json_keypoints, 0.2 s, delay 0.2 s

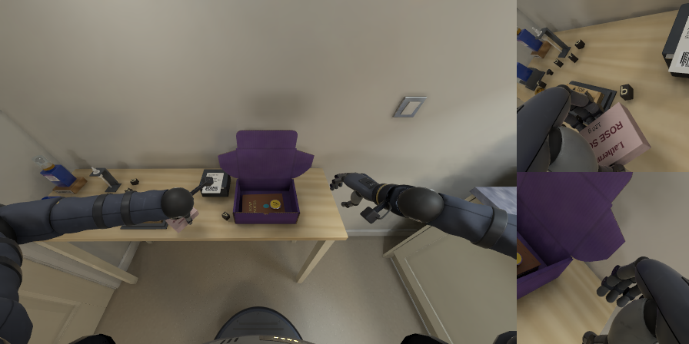R 474 -270 182, 27 10 -96, 89 36 29, 45, tips 15 17 124, 21 77 125, 4 77 125, -12 78 122, -27 80 109. L 440 264 109, 0 0 -100, -62 -78 0, 53, tips 16 -12 124, 21 -80 125, 4 -79 125, -12 -79 122, -28 -78 109. Base. Head 0 46. Camera 131 0 648, 70 0 -72, 0 -100 0
{"right": {"points": [441.8, -282.2, 297.4, 445.0, -281.7, 173.0, 503.1, -258.3, 191.8], "thumb": [15.2, 16.8, 124.2], "index": [21.0, 77.2, 125.3], "middle": [4.3, 77.4, 125.0], "ring": [-12.2, 78.4, 121.7], "little": [-27.2, 79.8, 108.8]}, "left": {"points": [439.8, 263.7, 228.8, 417.8, 235.1, 108.7, 462.9, 291.9, 108.8], "thumb": [16.1, -11.7, 124.3], "index": [20.8, -79.5, 125.0], "middle": [3.9, -79.1, 125.0], "ring": [-12.4, -78.7, 121.9], "little": [-27.5, -77.7, 109.0]}, "base": [0.0, 0.0, 0.000], "head": [-0.001, 0.801]}

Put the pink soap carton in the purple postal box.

{"right": {"points": [441.9, -282.3, 297.3, 445.0, -281.7, 172.9, 503.1, -258.3, 191.7], "thumb": [15.3, 16.5, 124.2], "index": [20.9, 77.3, 125.3], "middle": [4.3, 77.6, 125.0], "ring": [-12.2, 78.2, 121.6], "little": [-27.2, 79.9, 108.8]}, "left": {"points": [440.4, 263.2, 236.9, 422.8, 240.4, 116.9, 458.6, 285.5, 117.0], "thumb": [14.2, -34.7, 121.3], "index": [20.7, -67.0, 123.3], "middle": [4.1, -71.7, 123.8], "ring": [-12.7, -75.2, 121.2], "little": [-27.3, -76.5, 109.1]}, "head": [0.001, 0.800]}
